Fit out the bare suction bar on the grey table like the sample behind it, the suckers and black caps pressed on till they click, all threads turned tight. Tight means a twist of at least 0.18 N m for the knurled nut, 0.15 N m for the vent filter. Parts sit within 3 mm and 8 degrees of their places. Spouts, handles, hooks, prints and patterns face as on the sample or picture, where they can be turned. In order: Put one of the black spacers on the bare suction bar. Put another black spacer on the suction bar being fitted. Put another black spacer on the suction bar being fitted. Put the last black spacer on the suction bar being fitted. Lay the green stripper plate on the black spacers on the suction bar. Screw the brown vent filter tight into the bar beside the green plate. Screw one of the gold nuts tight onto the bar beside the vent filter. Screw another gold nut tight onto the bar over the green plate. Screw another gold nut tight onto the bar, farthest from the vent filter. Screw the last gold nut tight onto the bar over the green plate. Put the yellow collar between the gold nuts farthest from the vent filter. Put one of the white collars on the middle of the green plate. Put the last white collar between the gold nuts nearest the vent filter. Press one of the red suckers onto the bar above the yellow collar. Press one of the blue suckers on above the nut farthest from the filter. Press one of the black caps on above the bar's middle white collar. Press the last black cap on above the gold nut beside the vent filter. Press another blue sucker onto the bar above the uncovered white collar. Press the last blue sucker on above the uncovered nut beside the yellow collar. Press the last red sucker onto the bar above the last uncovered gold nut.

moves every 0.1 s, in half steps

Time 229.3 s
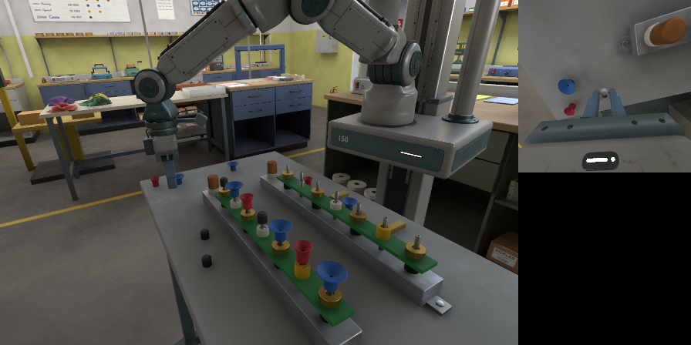C524 R445572409499600500531500405019e521476410

R620390467
R633398465501498498500
R636430464e615406487
R636464462e607430488
R636490462
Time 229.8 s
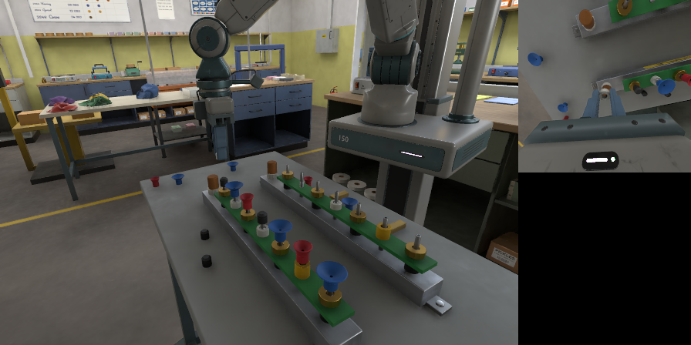C524 R478554399499600499532500405019e549449407

R637496465501498498500
R637498465
R634498463
R618500467501498498500
R597500473
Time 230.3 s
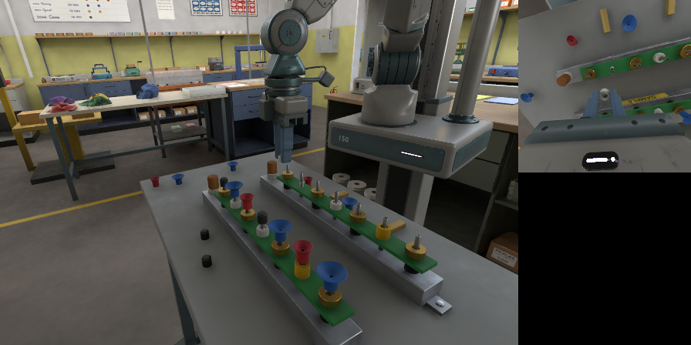C524 R511554390500600500534500406019e572438409

R560504484e539490502
R529506492500500500500
R508506497
hold
hold
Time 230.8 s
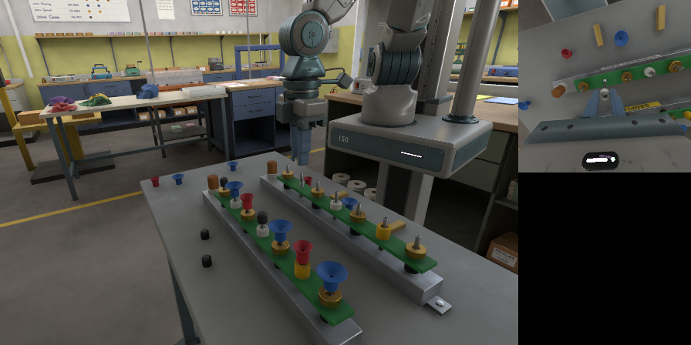C524 R516555389500600500534500406019e577436410

hold
hold
R502504501
R504508502
R505510503
R505512503498500499500
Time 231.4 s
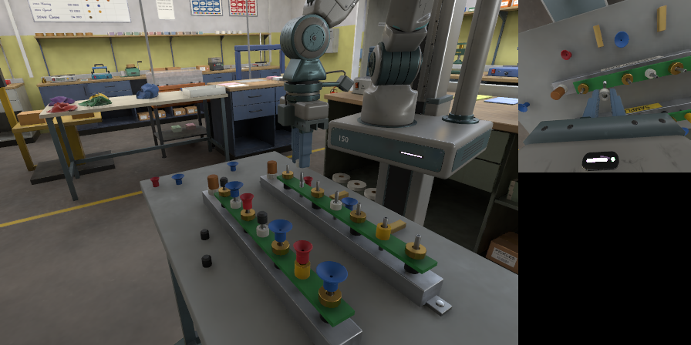C524 R517556389500600500534500406019e577437409

R504514502
R502514501
R502516501
R502516501
R500518500
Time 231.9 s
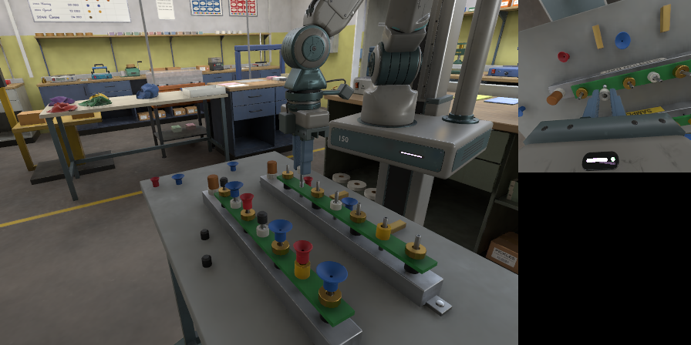C524 R518561389500600499534499406019e575438408

R500520500
R500522500
R500524500
R500524500
R500522500
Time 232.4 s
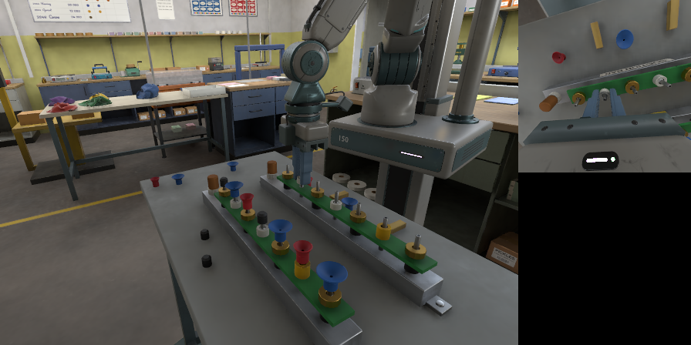C524 R518567389500600499534499406019e572441405

R500518500
R500512500
R500506500
hold
hold
R500500500
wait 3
